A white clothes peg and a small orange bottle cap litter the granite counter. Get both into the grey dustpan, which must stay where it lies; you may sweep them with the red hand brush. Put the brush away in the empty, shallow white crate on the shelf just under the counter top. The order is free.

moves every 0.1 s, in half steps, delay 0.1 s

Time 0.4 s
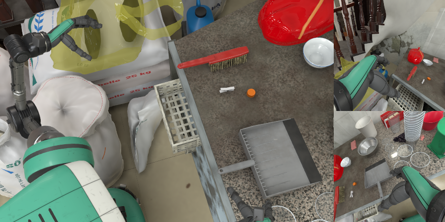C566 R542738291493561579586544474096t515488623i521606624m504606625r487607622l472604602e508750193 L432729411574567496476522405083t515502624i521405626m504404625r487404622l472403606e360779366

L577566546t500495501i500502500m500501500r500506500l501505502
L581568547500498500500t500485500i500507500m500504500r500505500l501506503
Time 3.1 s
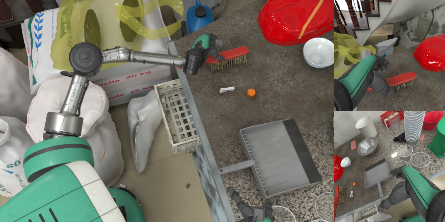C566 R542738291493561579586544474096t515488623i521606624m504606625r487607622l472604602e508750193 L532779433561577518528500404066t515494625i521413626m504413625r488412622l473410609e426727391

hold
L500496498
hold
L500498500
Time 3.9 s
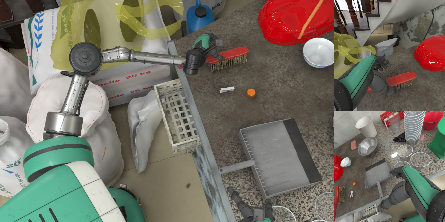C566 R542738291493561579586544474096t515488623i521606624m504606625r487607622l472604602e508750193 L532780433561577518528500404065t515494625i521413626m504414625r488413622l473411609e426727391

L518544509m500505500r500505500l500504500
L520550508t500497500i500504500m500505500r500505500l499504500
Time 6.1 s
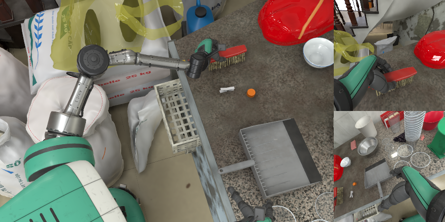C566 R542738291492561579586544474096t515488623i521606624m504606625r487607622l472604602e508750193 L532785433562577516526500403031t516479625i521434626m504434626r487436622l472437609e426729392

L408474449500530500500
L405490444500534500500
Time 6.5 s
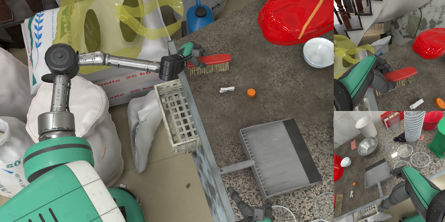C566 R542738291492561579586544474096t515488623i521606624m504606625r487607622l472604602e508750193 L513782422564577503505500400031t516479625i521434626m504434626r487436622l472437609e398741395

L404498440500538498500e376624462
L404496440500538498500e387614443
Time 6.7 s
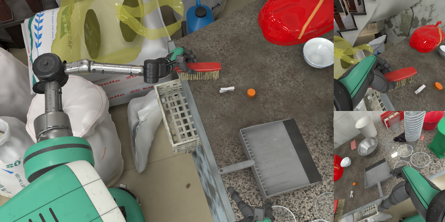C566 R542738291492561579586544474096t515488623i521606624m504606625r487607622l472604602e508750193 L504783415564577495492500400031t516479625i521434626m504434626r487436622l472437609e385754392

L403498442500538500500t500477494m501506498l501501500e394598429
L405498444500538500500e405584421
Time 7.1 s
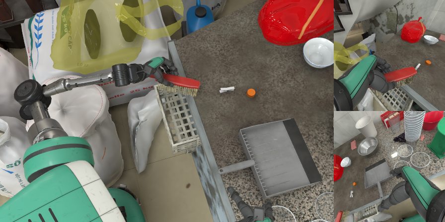C566 R542738291492561579586544474096t515488623i521606624m504606625r487607622l472604602e508750193 L482783402560577478465500406031t516479625i521434626m504434626r487436622l472437610e366771377

L428498455500528500500
L442498467500522500500
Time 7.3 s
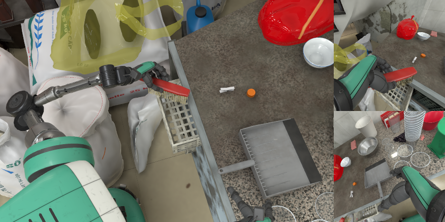C566 R542738291493561579586544474096t515488623i521606624m504606625r487607622l472604602e508749193 L475783397558577473457500410031t516479625i521434626m504434626r487436622l472437610e359775369

L467500480
hold
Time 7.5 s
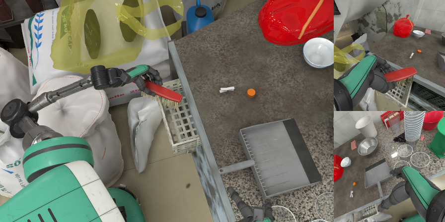C566 R542738291493561579586544474096t515488623i521606624m504606625r487607622l472604602e508750193 L473783395557577471454500411031t516479625i521434626m504434626r487436622l472437610e357776365

L498498498500502500500
hold
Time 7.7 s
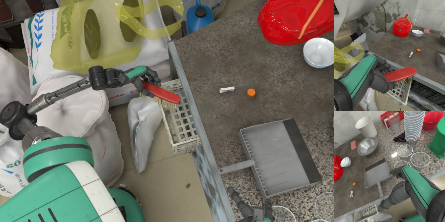C566 R542738291493561579586544474096t515488623i521606624m504606625r487607622l472604602e508750193 L473783395557577471454500411031t516479625i521434626m504434626r487436622l472437610e356776365

L498498500
hold
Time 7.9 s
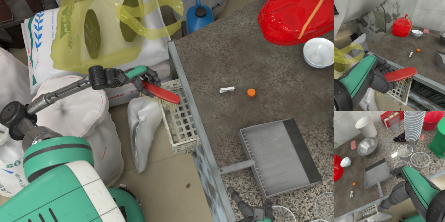C566 R542738291493561579586544474096t515488623i521606624m504606625r487607622l472604602e508750193 L473783396557577470454500411031t516479625i521434626m504434626r487436622l472437610e356776364

hold
L500498500
L500500500
hold
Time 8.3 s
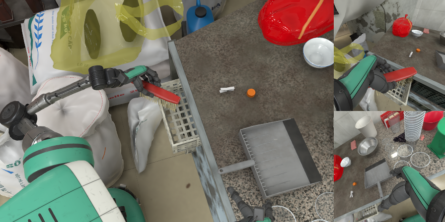C566 R542738291493561579586544474096t515488623i521606624m504606625r487607622l472604602e508750193 L473783396557577470454500411031t516479625i521434626m504434626r487436622l472437610e356776364

hold
hold
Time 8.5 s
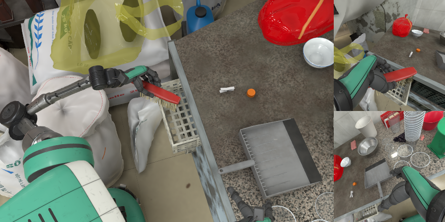C566 R542738291493561579586544474096t515488623i521606624m504606625r487607622l472604602e508750193 L473783396557577470454500411031t516479625i521434626m504434626r487436622l472437610e356776364

L500526500502504498500
L500556498505508497500
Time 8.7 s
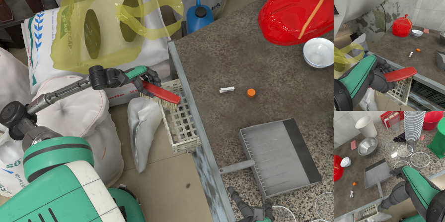C566 R542738291493561579586544474096t515488623i521606624m504606625r487607622l472604602e508750193 L473787396557577470452501412031t516479625i521434626m504434626r487436622l472437610e356777364

L499588496507510495500e479510466
L501604494509512492500e481510465
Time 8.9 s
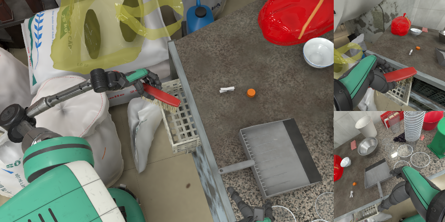C566 R542738291493561579586544474096t515488623i521606624m504606625r487607622l472604602e508750193 L473796395557576470449505414031t516479625i521434626m504434626r487436622l472437610e354778361

L503614493511512492500e488510472
L505616495511512492500t499477494i500511497r501503499
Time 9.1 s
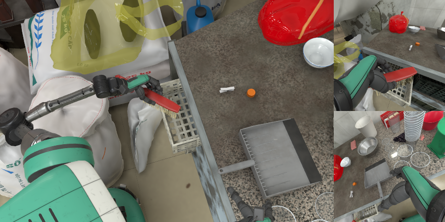C566 R542738291493561579586544474096t515488623i521606624m504606625r487607622l472604602e508750193 L473805395558576470446508416031t516479625i521434626m504434626r487436622l472437610e353779357

L516614501511512494500
L534610505509510494500
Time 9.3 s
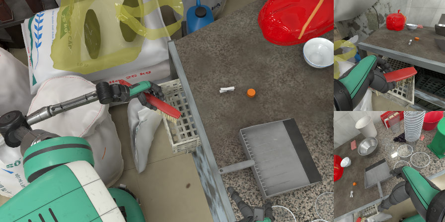C566 R542738291493561579586544474096t515488623i521606624m504606625r487607622l472604602e508750193 L475820395558576470441513420031t515479625i521434626m504434626r488436622l473437610e354780357

L559596511507508496500
L578582515504506497500
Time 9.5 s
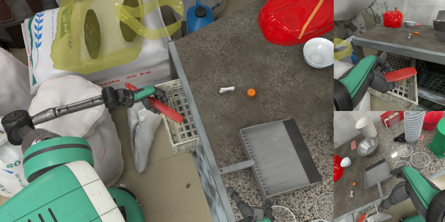C566 R542738291493561579586544474096t515488623i521606624m504606625r487607622l472604602e508750193 L480828395558576470440515422031t515479625i521434626m504434626r488436622l473437610e358784361

L596564521
L603554526502500500500
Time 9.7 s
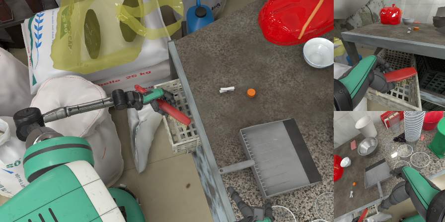C566 R542738291493561579586544474096t515488623i521606624m504606625r487607622l472604602e508750193 L489835397558575469438516423031t515479625i521434626m504434626r488436622l473437610e367788365

L603552526500498500500
L597558525496498503500
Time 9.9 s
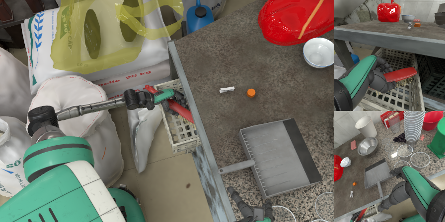C566 R542738291493561579586544474096t515488623i521606624m504606625r487607622l472604602e508750193 L502843401558575469439515422031t515479625i521434626m504434626r488436622l473437610e378793368

L580574523491500508500
L563588518488500513500
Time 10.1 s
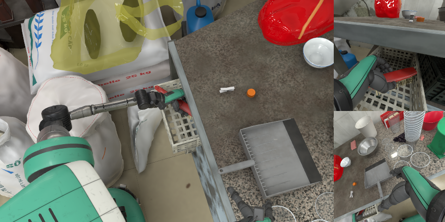C566 R542738291493561579586544474096t515488623i521606624m504606625r487607622l472604602e508750193 L508848402556576467438512422031t515479625i521434626m504434626r488436622l473437610e388796371

L542592514484498513500
L529582511484498513500
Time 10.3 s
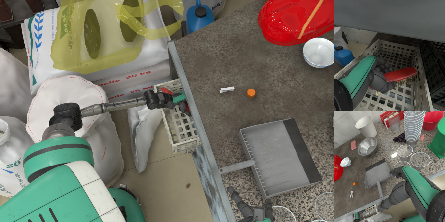C566 R542738291493561579586544474096t515488623i521606624m504606625r487607622l472604602e508750193 L513861403552576462438503422031t515479625i521434626m504434626r488436622l473437610e397797373

L516564511488498511500
L512546508491498508500
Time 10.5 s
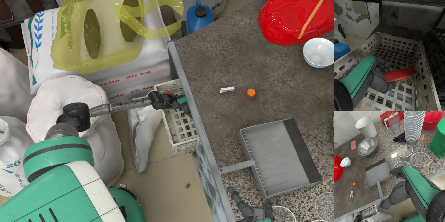C566 R542738291493561579586544474096t515488623i521606624m504606625r487607622l472604602e508750193 L514866404550576459438498422031t515479625i521434626m504434626r488436622l473437610e403798373

L505524505
L502508502498500502500
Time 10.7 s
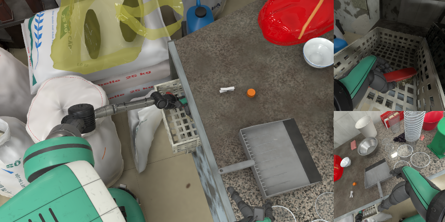C566 R542738291493561579586544474096t515488623i521606624m504606625r487607622l472604602e508750193 L515869404549576458438496421031t515479625i521434626m504434626r488436622l473437610e406799372

hold
hold
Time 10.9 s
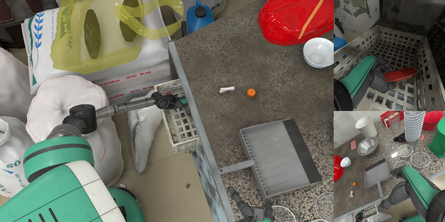C566 R542738291493561579586544474096t515488623i521606624m504606625r487607622l472604602e508750193 L515869404548576457438495422031t515479625i521434626m504434626r488436622l473437610e406799372

hold
hold
hold
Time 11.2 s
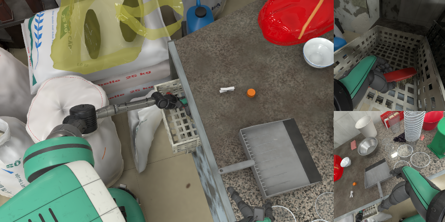C566 R542738291493561579586544474096t515488623i521606624m504606625r487607622l472604602e508750193 L515869404548577458438496422031t515479625i521434626m504434626r488436622l473437610e406799372

L498496502
hold
hold
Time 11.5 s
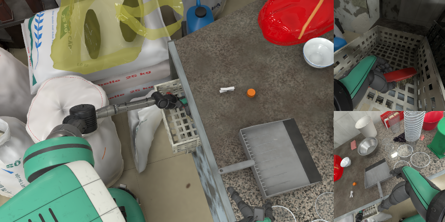C566 R542738291493561579586544474096t515488623i521606624m504606625r487607622l472604602e508750193 L515869405548577458438496421031t515479625i521434626m504434626r488436622l473437610e406799372

Lt501477494r500502499l500502499
hold
hold
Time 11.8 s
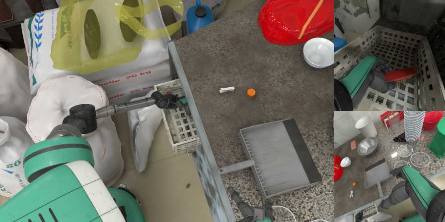C566 R542738291493561579586544474096t515488623i521606624m504606625r487607622l472604602e508750193 L515869405548577458438496421031t515479625i521434626m504434626r488436622l472438609e406799372

hold
L500500500
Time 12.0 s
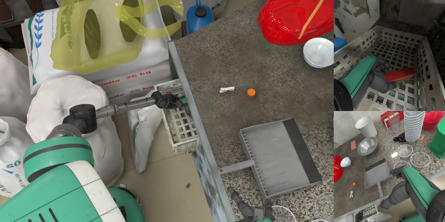C566 R542738291493561579586544474096t515488623i521606624m504606625r487607622l472604602e508750193 L515869405548577458438496421031t515479625i521434626m504434626r488436621l472438609e406799372

hold
L500502498
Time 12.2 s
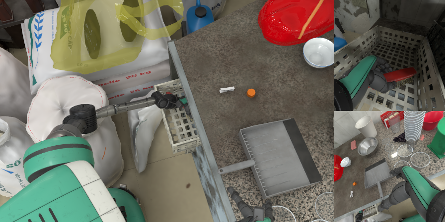C566 R542738291493561579586544474096t515488623i521606624m504606625r487607622l472604602e508750193 L515869405548576458438495421031t515479625i521434626m504434626r488436621l472438609e407799372

hold
L500502500
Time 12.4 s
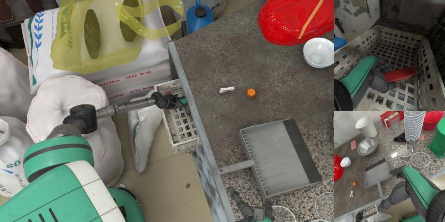C566 R542738291493561579586544474096t515488623i521606624m504606625r487607622l472604602e508750193 L515870405548576458438496421031t515479625i521434626m504434626r488436621l472438609e407799372

hold
L498502500
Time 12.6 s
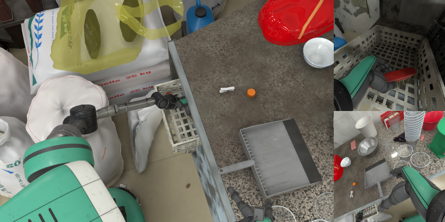C566 R542738291493561579586544474096t515488623i521606624m504606625r487607622l472604602e508750193 L515870405549576458438496421031t516479625i521434626m504434626r488437621l472438609e407799372

L500498500
hold
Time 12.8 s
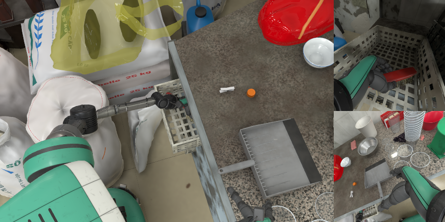C566 R542738291493561579586544474096t515488623i521606624m504606625r487607622l472604602e508750193 L515870405548576458438495422031t516479625i521434626m504434626r488437621l472438609e407799372

L500498500
hold
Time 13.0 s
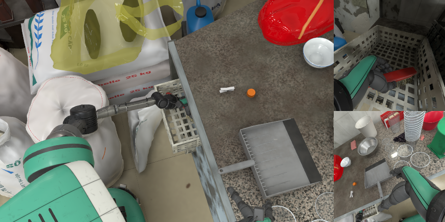C566 R542738291493561579586544474096t515488623i521606624m504606625r487607622l472604602e508750193 L515870405548576457438495421031t516479625i521434626m504434626r488437621l472438609e407799372

hold
Lt499478494l501500500
Lt499488498i500506499m500503499r500501500
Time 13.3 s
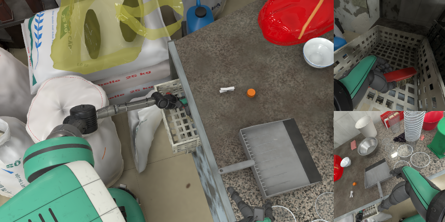C566 R542738291493561579586544474096t515488623i521606624m504606625r487607622l472604602e508750193 L515870405548576458438496421031t516479625i521434626m504434626r488437621l472438609e407799372

Lt501500500i500501500m500501500r500501500l499500500
Lt500501500i500499500m500499500r500499500l500499500
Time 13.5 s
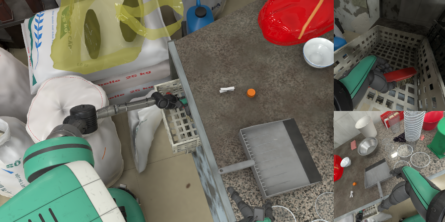C566 R542738291493561579586544474096t515488623i521606624m504606625r487607622l472604602e508750193 L515870405548576458438496421031t516480625i521433626m504433626r487436622l473438609e407799372

Lt500501500i500498500m500498500r500498500l500498500
Lt500501500i500497500m500497500r500497500l500497500
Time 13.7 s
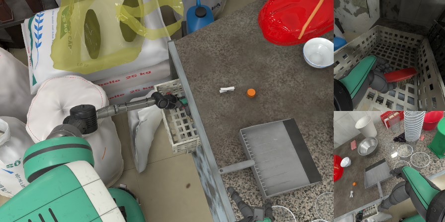C566 R542738291493561579586544474096t515488623i521606624m504606625r487607622l472604602e508750193 L515870405548576458438496421035t516482625i521432626m504432626r487435622l472437609e407799372

Lt500502500i500497500m500497500r500497500l500497500
Lt500506500i500491500m500491500r500490500l500489500
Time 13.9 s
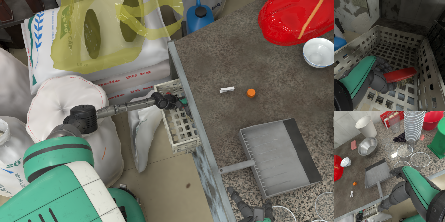C566 R542738291493561579586544474096t515488623i521606624m504606625r487607622l472604602e508750193 L515870405548576458438496421036t516482625i521431626m504431626r487434622l472435609e407799372

Lt500510499i500486499m500486499r500483500l500482501
Li500487499m500487499l499482500
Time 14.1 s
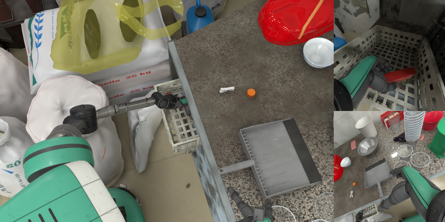C566 R542738291493561579586544474096t515488623i521606624m504606625r487607622l472604602e508750193 L515870405548577458438496421044t516485625i521426626m504426626r487429622l472430609e407799372

Lt499504500m500492500r500490500l501488500
Li500497500
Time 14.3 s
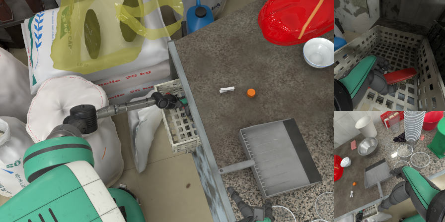C566 R542738291493561579586544474096t515488623i521606624m504606625r487607622l472604602e508750193 L515870405548577458438496421059t516491624i521417625m504417625r487418622l472417610e407799372

Ll501498500
L495488503t500499500
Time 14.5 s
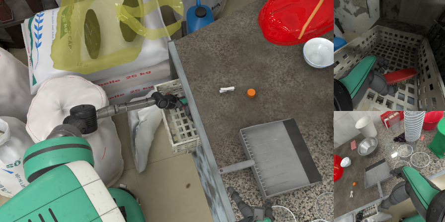C566 R542738291493561579586544474096t515488623i521606624m504606625r487607622l472604602e508750193 L515870405548577458438496421061t515492625i521416625m504416626r487416622l473414610e407799372

L485466509
L473440516
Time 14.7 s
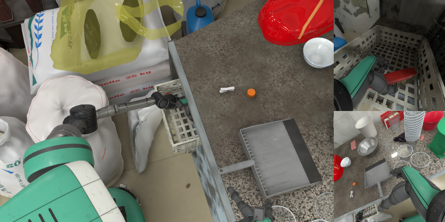C566 R542738291493561579586544474096t515488623i521606624m504606625r487607622l472604602e508750193 L514868405548577458438496421061t515491625i521415625m504415626r487416622l473414610e405798373

L461422518
L447414511
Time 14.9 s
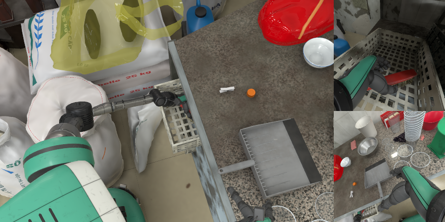C566 R542738291493561579586544474096t515488623i521606624m504606625r487607622l472604602e508750193 L511862407549577458439496421060t515491625i521415625m504415626r487416622l473413610e399794376

L434414499
L428416486498500500500
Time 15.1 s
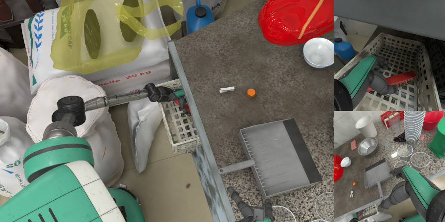C566 R542738291492561579586544474096t515488623i521606624m504606625r487607622l472604602e508750193 L506853408549577458439496421060t515491625i521415625m504415626r487416622l473413610e390787379

L428418476498498498500
L436416466497494496500e413464481
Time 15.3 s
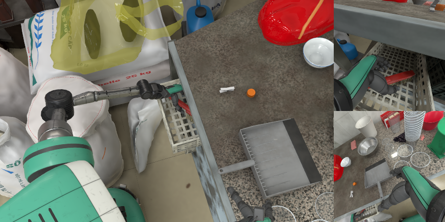C566 R542738291492561579586544474096t515488623i521606624m504606625r487607622l472604602e508750193 L498844407549577459439496421060t515491625i521415625m504415626r487416622l473413610e381780381

L445412460497486496500
L457408458499478494500
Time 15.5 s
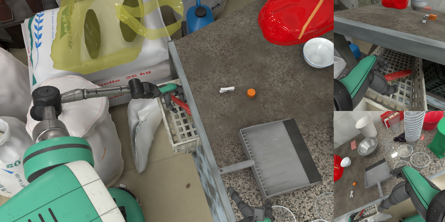C566 R542738291493561579586544474096t515488623i521606624m504606625r487607622l472604602e508750193 L492836403551576460441497419060t515491625i521415625m504415626r487416622l473413610e372780376

L471410457498470492500
L485412458498466490500
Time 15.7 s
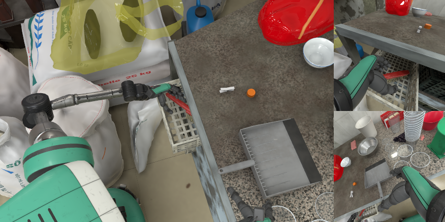C566 R542738291493561579586544474096t515488623i521606624m504606625r487607622l472604602e508750193 L489827399556575465449498414060t515491625i521415625m504415626r487416622l473413610e366785368

L498416460498464490500
L507418462498464490500
